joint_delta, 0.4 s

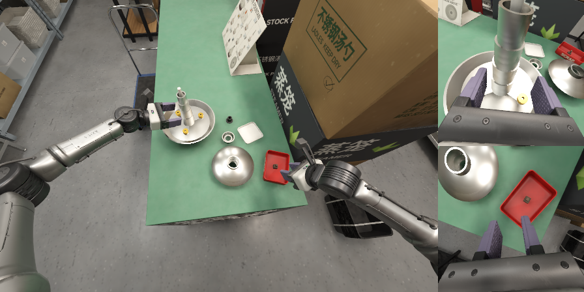R joints 29 61 -46 135 53 -72 22, 404 -230 162, 36 30 -88, 64 -77 0, 33. L joints 58 50 -78 84 -31 27 -86, 618 207 166, 44 -84 -32, -89 -46 0, 72. Torso joints 468. Base. Camera 222 4 716, 43 3 -90, 6 -100 0

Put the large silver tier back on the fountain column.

L607517272746483114604500 B500500500
